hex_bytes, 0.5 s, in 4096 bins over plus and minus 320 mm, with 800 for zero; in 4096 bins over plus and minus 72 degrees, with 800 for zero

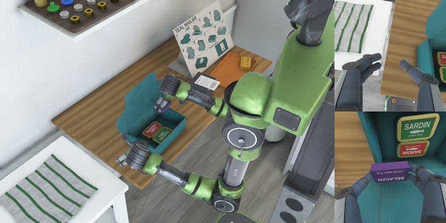R -17 1208 1244, -30 93 20, -58 -1 -81, 72, tips 0 -44 145, 12 45 147, -12 45 146. L -175 1223 951, -50 78 36, 58 0 81, 40, tips 0 29 146, 12 -28 147, -12 -27 147. Base. Camera 2221, 0 71 70, 100 0 0

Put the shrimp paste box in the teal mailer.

84AA548C381D7ED8108BC8008008008008008008008008007FF7FB800800800800AF3800800800800800800800800800800800800
